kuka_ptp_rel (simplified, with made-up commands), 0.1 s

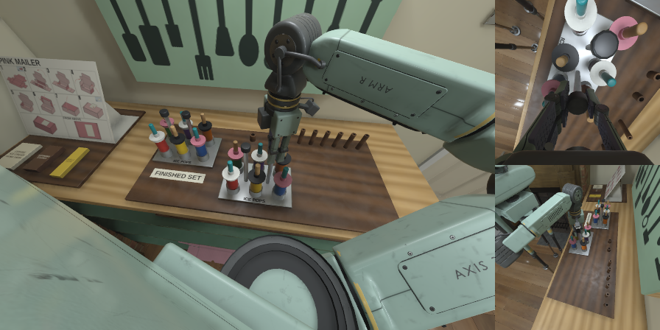R joints 54 113 -62 127 -55 97 131, 527 102 181, 0 0 -100, 77 64 0, 25. Torso joints 611. Base. Head 26 52. Camera 223 33 514, 55 27 -79, 44 -90 0

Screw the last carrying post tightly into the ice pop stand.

PTP_REL {A1 0.36, A2 0.57, A3 -0.25, A4 -0.04, A5 0.33, A6 -0.55, A7 9.46}
GRIP(0.3)
